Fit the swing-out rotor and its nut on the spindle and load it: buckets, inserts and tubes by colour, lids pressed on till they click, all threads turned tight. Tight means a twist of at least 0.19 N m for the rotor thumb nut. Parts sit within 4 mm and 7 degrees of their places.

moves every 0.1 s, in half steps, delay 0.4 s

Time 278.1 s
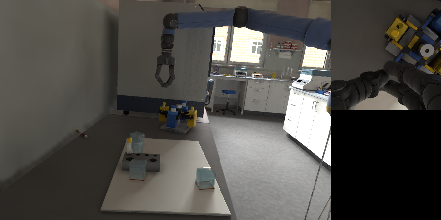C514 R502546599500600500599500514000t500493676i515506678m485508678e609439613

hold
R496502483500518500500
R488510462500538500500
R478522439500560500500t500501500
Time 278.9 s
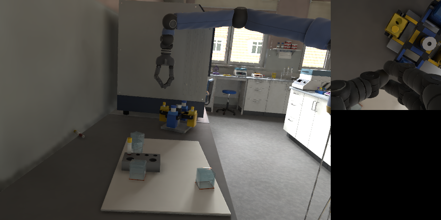C514 R500548594500600500600500495000t500493676i515506678m485508678e605442610

R467534416500588502500t500486500i500515500
R467538414498590501500t500492500m500507500
R468540412498592501500
R467540416500590500500
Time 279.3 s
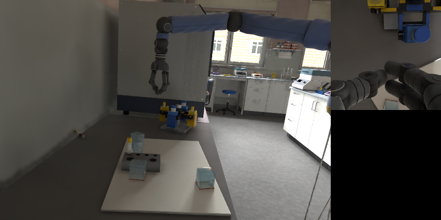C514 R492556576500600501578500437005t500486676i515512678m485514678e595448600

R467542414500590500500e450548433
R468546412500590502500e453552431
R467548414500590502500e455554430
R466556418500588502500e454532417
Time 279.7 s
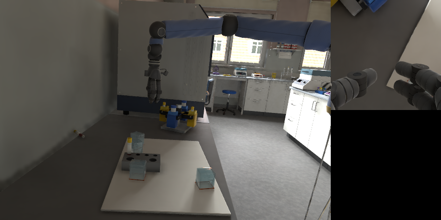C514 R486563561500600500529500404026t500475677i515523678m485523678e587455592

R469560423500582502500e457514412
R481554444500560502500e469510433
R491540469500534502500e482516457
R498522489500514502500
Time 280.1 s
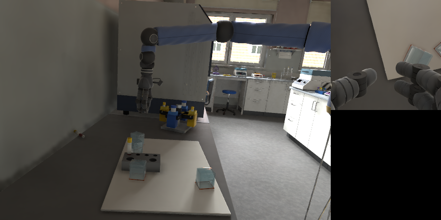C514 R477576541501600500456501410026t500475677i515524678m485524678e575466574

hold
hold
hold
hold
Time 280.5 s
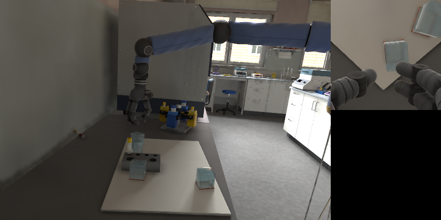C514 R472587530501600501426501433026t500475677i515524678m485524678e571468564

hold
B501500500
B505499500
B511497499
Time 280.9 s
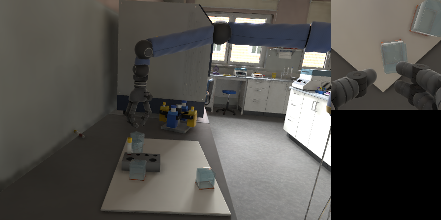C514 R472587530500600500425500433026t500475677i515524678m485524678e571468565

B518495499
B524494500
B529493501
B534492500
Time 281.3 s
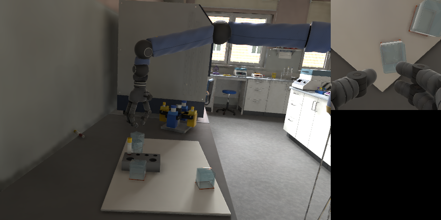C514 R471587530500600500426500433026t500475677i515524678m485524678e569468565

B538492500
B540491500
B542490500
B543489500
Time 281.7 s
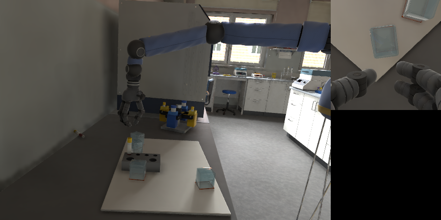C514 R460588533500600500426500433026t500475677i515524678m485524678e556468567

B544490500
B543490501
B540490501
B537491500
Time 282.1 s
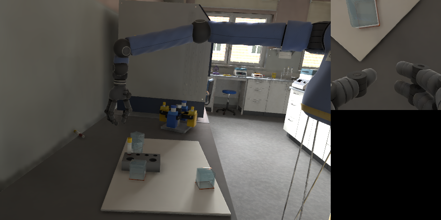C514 R444587536500600500426500433026t500475677i515524678m485524678e543468570

B534492500
B529493500
B523495500
B518496500
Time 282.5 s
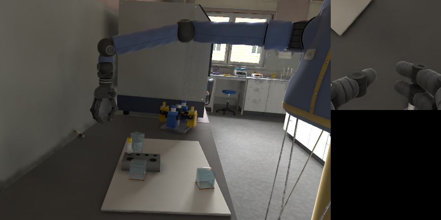C514 R426588539500600500426500433026t500475677i515524678m485524678e525468574

B512497500
hold
hold
hold
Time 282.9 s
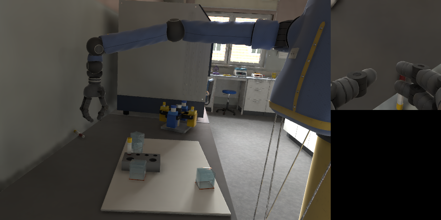C514 R413588542500600500426500433026t500475677i515524678m485524678e512467577

hold
hold
R492508498
R485518501
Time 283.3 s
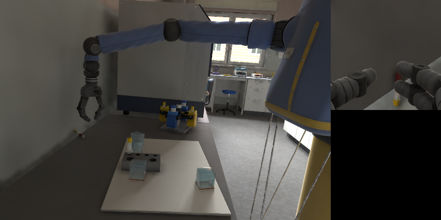C514 R410587542500600500426500433026t500475677i515524678m485524678e509467577

R475530502
R467538500
R465544500
R467544502
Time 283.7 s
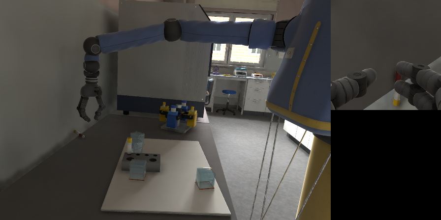C514 R409589542500600500426500433026t500475677i515524678m485524678e508469574

R475536502
R482524500
R492512500
R498504500
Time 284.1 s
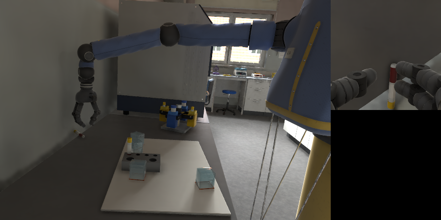C514 R402598543501600500426500433026t500475677i515524678m485524678e504478561

hold
R504498499500502500500
hold
hold
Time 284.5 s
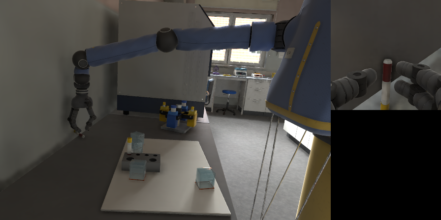C514 R398603544501600500426500433026t500475677i515524678m485524678e502483555

hold
hold
hold
R507496498
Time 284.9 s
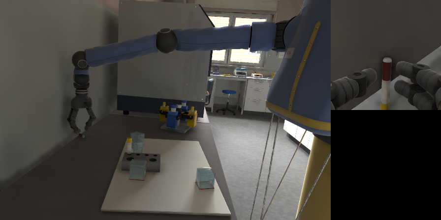C514 R397604544500600500425500434026t500475677i515524678m485524678e502483554

hold
hold
hold
R504504501500498500500
R501512502
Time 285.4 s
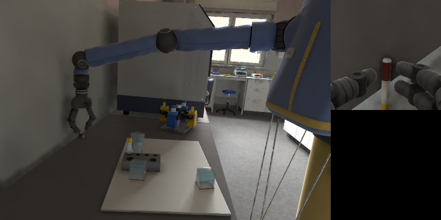C514 R397604544500600500425500434026t500475677i515524678m485524678e502483554

R502516500
R504518499
R506518499501500502500
R508514500
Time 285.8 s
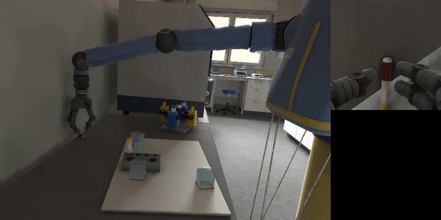C514 R397605544500600500426500433026t500475677i515524678m485524678e502485552

R508508500
R507506498
hold
R507500498
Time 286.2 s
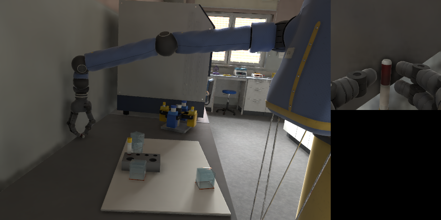C514 R397610544500600500426500433026t500475677i515524678m485524678e502488551

hold
R506498499
hold
hold
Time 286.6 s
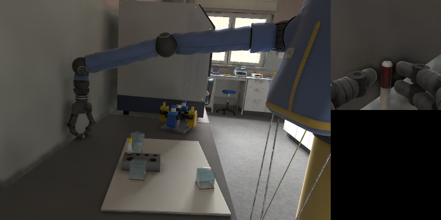C514 R397611544500600500426500433026t500475677i515524678m485524678e502489551

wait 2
R507498498
hold
R507500498t500504500i500496500m500495500
Rt500505500i500495500
Rt500505500m500495500
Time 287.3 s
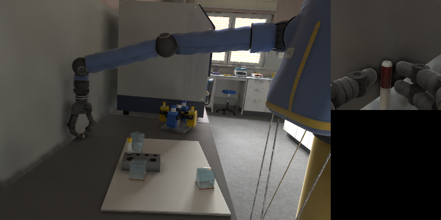C514 R396611544500600500426500433026t500475677i515524678m485524678e502489551

Rt500505500i500495500m500494500
Rt500505500i500495500m500495500
Rt500505500i500495500m500494500
Rt500500499i500495500m500499500
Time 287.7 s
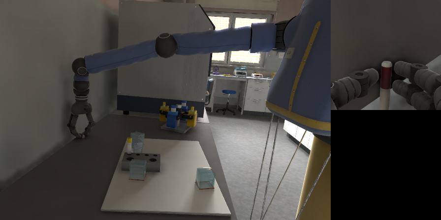C514 R396612544500600500426500433018t500479677i515520678m485519678e502489550

Rt500503499i500499499m500497499
Rt500506498i500497499m500495498
R508498500m500496498
Ri500497499m500495498
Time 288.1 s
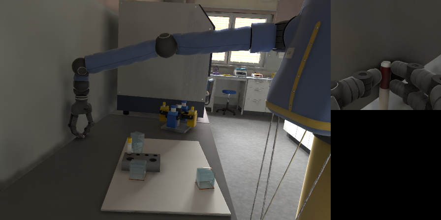C514 R396611544500600500426500433011t500482677i515516678m485516679e502489550

Ri500496498
hold
hold
R507500498
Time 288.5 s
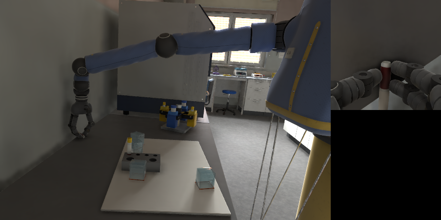C514 R397612544500600500426500433010t500483677i515516678m485516678e502489550

hold
hold
R509498498
R511496498
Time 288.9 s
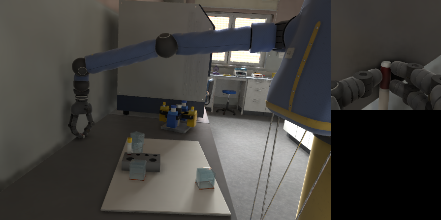C514 R397612544500600500426500433010t500483677i515516678m485516678e502489550

R516496500
R523496499
R528496503
R530496503
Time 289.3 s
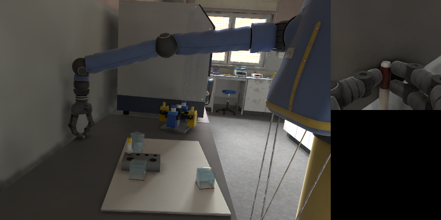C514 R397612544500600500426500433010t500483677i515516678m485516678e502489550

R533496508
R536496513
R536496521
R539496528
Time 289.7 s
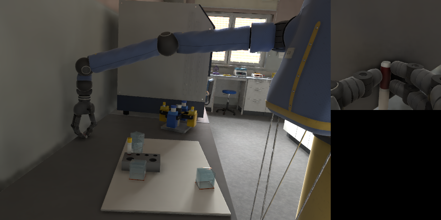C514 R402611545499600500426500433010t500483677i515516678m485516678e504486561

R538498538
R537498544
R535496552
R532496555
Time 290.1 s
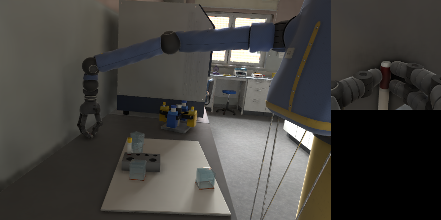C514 R408611548499600501426500433010t500483677i515516678m485515678e507484571

R531496561
R529494560e518496535
R525494559
R520494554
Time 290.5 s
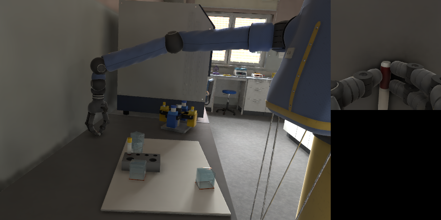C514 R416611560499600500426500433010t500483677i515516678m485515678e514483587

R515496547
R513496540
R510496527
R506494516
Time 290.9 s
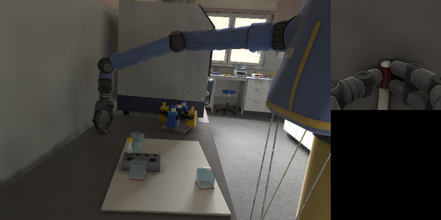C514 R420611572499600500426500433010t500483677i515516678m485515678e518481595

R505494505
R504496501
hold
hold
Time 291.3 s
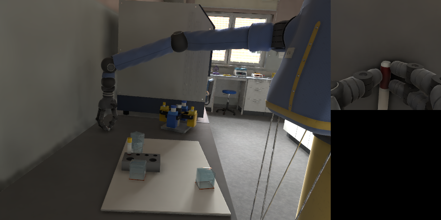C514 R422611580500600500426500433010t500483677i515516678m485515678e522481600

hold
hold
R501496496
hold
R500496498
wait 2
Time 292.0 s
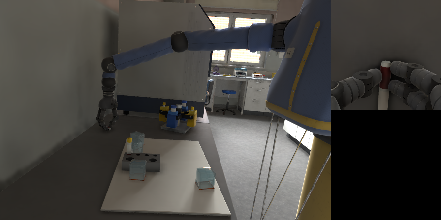C514 R422611580500600500426500433010t500483677i515516678m485515678e522481600

hold
B497501500
B489503500
Rt500506498i500497500m500496499 B477505500
B464508500
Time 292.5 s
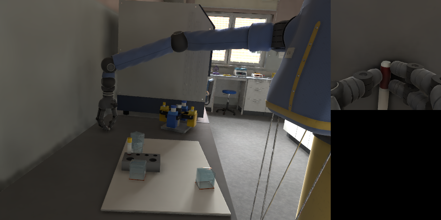C514 R422611580500600500426500433010t500483677i515516678m485515678e521481600

B453511501
B446513501
B441514500
Ri500496498m500495498 B438515500
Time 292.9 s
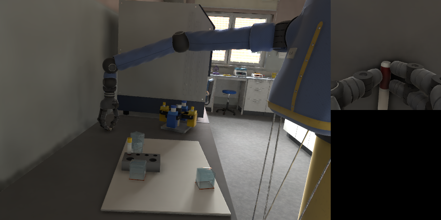C514 R426611580500600500426500433009t500483677i515516678m485515678e527480600

B438515501
Rm500496499 B441514500
Ri500497499 B446513500
B454511500
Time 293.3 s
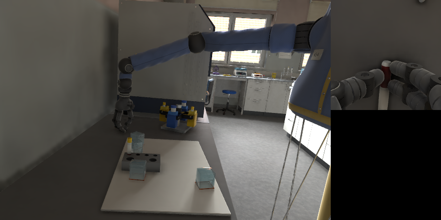C514 R450610575499600500426500433006t500486676i515515678m485514678e549480595

B464508500
B476506500
B488503500
hold
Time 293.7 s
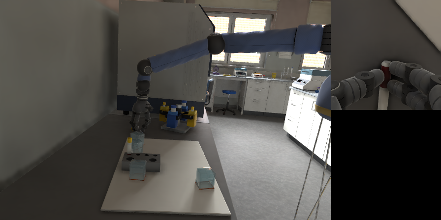C514 R478610569499600500426500433005t500486676i515514677m485513678e578481588

hold
hold
hold
R504492499
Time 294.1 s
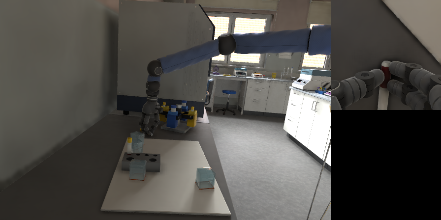C514 R486610567499600500426500433004t500486676i515514677m485513678e585481586

hold
hold
hold
hold
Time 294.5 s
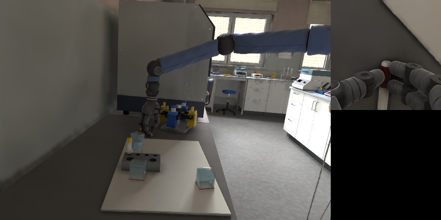C514 R486610567500600500426500433004t500486675i515514677m485513678e585481587

hold
hold
hold
hold
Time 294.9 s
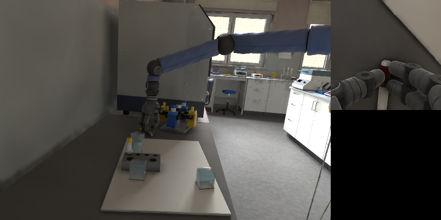C514 R486610567500600500426500433003t500487676i515513677m485512678e585480587

Rt500501500i500499500m500499500
Rt500499500i500501500m500501500
Rt500498500i500502500m500502500
Rt500496500i500504500m500504500
Rt500495500i500505500m500505500
Rt500490500i500509500m500510500
Rt500492501i500507501
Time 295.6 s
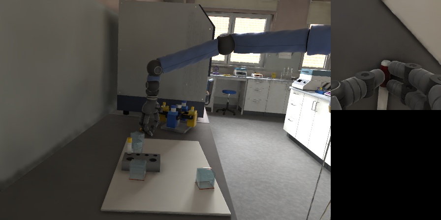C514 R486610567500600500426500433003t500487676i515513677m485512678e585480587

Rt500494501i500506501
hold
hold
R503490497
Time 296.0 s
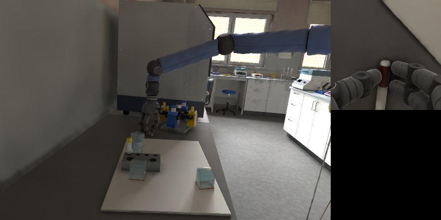C514 R486610567500600500426500433015t500481676i515518677m485518678e585480587

R503482497
R504474499
R504468499500498500500
R502470500500482500500
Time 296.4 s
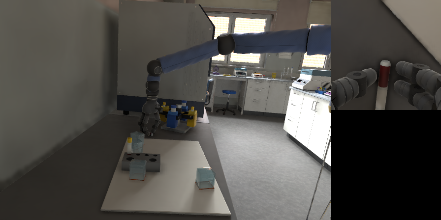C514 R486610567500600500426500433026t500475677i515524678m485523678e585480587

R498476501500462500500
R495486503500444500500
R497492505500432500500
R496496509502418500500e485484476
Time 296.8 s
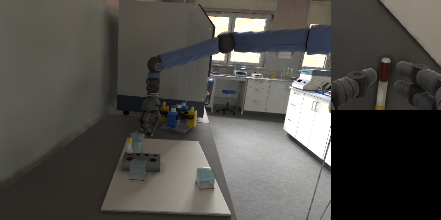C514 R486604567499600500430500429026t500475677i515524678m485523678e586477589

R493496511502408500500e478478470
R494494509502404500500e481480469
R494496509502402500500e480484471
R493496511502402500500e481486467
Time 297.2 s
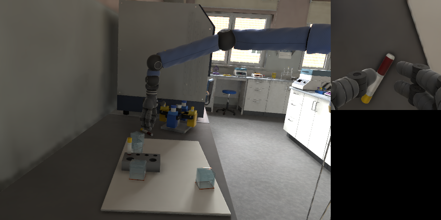C514 R485603569500600499464499407026t500475677i515524678m485524678e585474587

R493496511502404500500e482488471
R491494510500402502500e483484467
R493496511500402500500
R493494511502404500500
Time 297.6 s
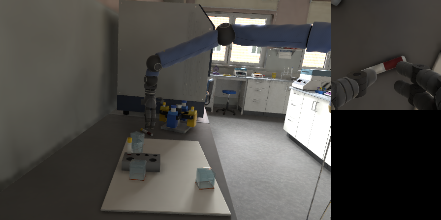C514 R482603571500600500543500410026t500475677i515524678m485524678e582467582

R494496509501404502500
R495496511501404502500
R496496509502406500500
R494494509502414500500
